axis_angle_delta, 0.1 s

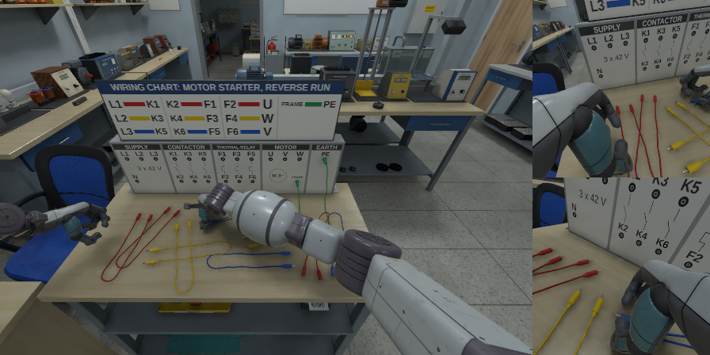R 776 260 817, -8 30 -95, 97 25 0, 12, tips 24 35 133, 26 81 135, 8 55 93. L 645 544 912, 5 -42 -91, -100 -9 -1, 13, tips 24 -35 133, 26 -82 136, 8 -54 93. Base. Head 0 38. Camera 162 0 1519, 79 0 -62, 0 -100 0

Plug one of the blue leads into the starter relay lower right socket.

right position: 0.0 0.4 -0.3; rotation: -0.12 -0.17 -0.98 0.3; gripper: 1.2; thumb: 0.0 0.0 0.0; index: 0.0 0.0 0.0; middle: 0.0 0.0 0.0
left position: 0.0 0.0 0.0; gripper: 1.3; thumb: 0.0 0.0 0.0; index: 0.0 0.0 0.0; middle: 0.0 0.0 0.0
